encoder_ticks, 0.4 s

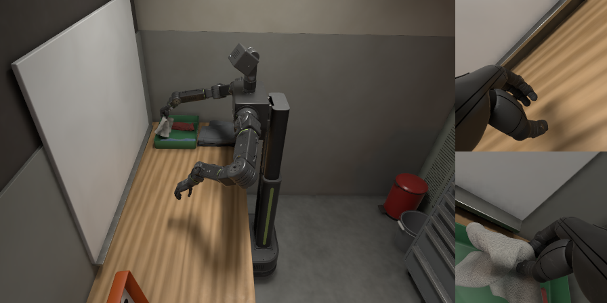R joints 37 55 -41 69 45 -48 32, 591 -484 148, 1 -1 -100, 94 -34 2, 5, tips 15 30 105, 19 48 105, 7 46 106, -10 38 101, -23 41 92. L joints 46 85 -86 132 17 -48 78, 378 308 163, -1 0 -100, -100 -1 1, 30, tips 13 -18 104, 17 -61 105, 3 -61 105, -11 -61 102, -23 -62 92. Torso joints 859. Base. Camera 208 1424 1254, -3 -81 -59, -100 2 2
2468,2673,1582,2828,2555,1507,2408,5,15,30,105,19,48,105,7,46,106,-10,38,101,-23,41,92,2569,3018,1069,3551,2246,1497,2939,30,13,-18,104,17,-61,105,3,-61,105,-11,-61,102,-23,-62,92,859,0,0,2048

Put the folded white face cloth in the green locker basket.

2388,2709,1587,2873,2561,1586,2411,0,19,70,79,16,26,94,4,32,99,-9,35,99,-23,40,92,2569,3018,1069,3552,2246,1497,2939,31,13,-18,104,17,-61,105,3,-61,105,-11,-61,102,-23,-62,92,859,0,0,2048
